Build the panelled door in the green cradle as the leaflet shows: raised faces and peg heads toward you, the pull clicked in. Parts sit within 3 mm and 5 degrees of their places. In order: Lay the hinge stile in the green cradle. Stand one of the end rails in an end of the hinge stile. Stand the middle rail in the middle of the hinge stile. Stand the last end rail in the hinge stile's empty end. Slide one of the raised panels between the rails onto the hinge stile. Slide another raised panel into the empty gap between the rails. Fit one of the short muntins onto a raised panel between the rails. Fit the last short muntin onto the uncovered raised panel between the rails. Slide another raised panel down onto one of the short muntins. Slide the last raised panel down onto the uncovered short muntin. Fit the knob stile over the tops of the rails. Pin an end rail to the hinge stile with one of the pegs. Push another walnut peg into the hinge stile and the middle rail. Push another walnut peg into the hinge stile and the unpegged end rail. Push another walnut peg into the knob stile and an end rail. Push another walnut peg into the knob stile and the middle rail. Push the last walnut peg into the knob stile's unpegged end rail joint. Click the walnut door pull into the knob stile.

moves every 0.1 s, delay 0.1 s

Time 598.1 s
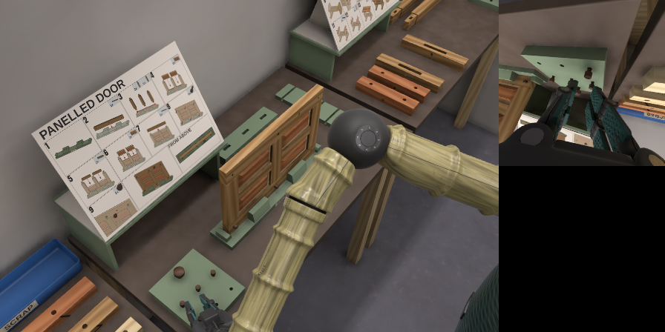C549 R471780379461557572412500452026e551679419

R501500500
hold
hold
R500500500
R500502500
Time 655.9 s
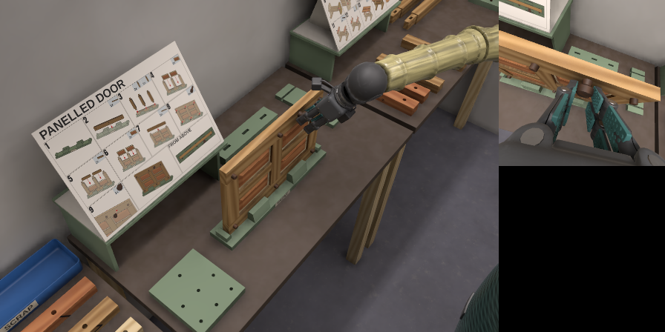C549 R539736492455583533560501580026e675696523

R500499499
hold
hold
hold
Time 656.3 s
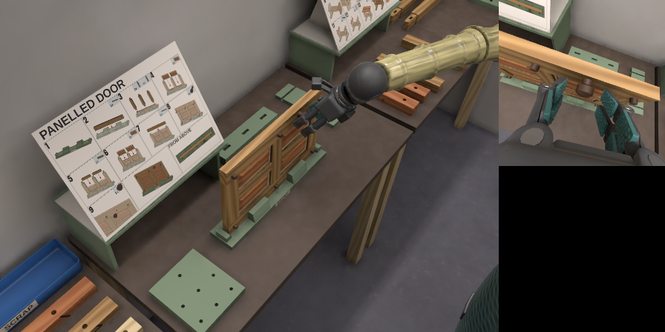C549 R539736492454583533560501580061e675696523

hold
R505500495
R515500487e508503500
R526499478e515503500
R536499471e521501499
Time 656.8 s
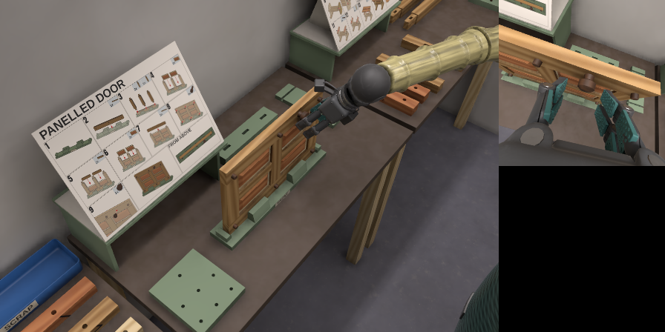C549 R543736488454583533560501580061e678697523

R533489472e519496498
R521471482e511490497
R509464491
R502470497
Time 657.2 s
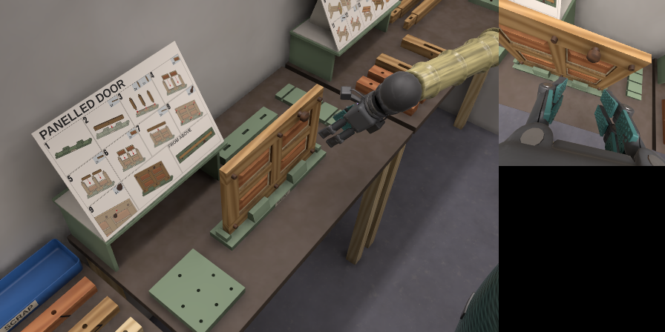C549 R555730479454582533560501580061e684695522

R500481499
R499490500
hold
hold
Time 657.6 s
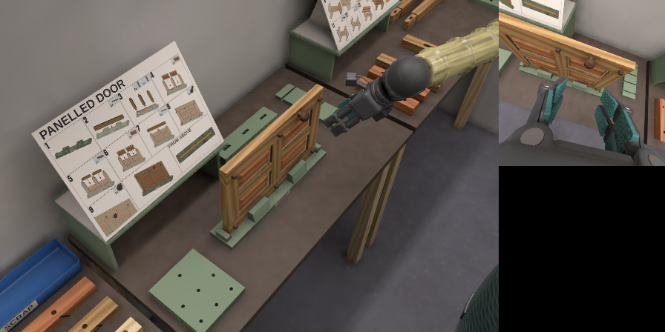C549 R556721478454583533560501580060e684691521

R500499499
hold
hold
hold
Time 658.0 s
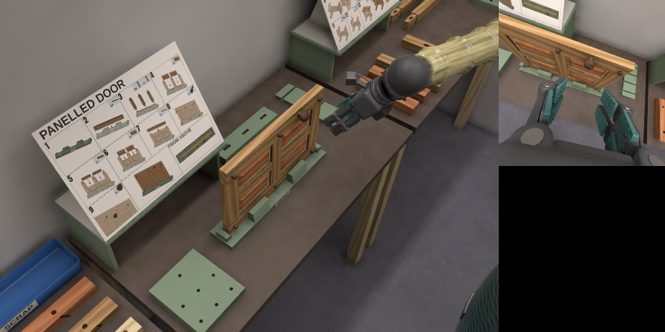C549 R555721478455583533560501580061e684691521

R500500500
hold
hold
hold
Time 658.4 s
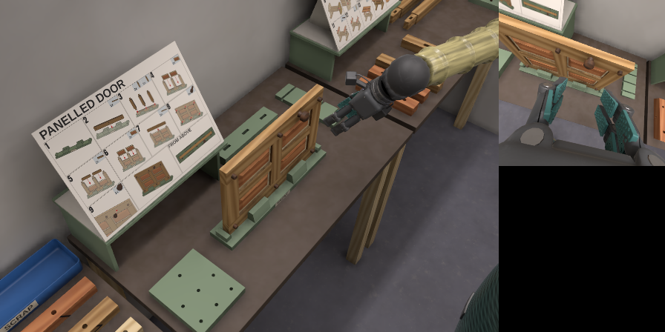C549 R556721478455583533560501580061e684691521

done
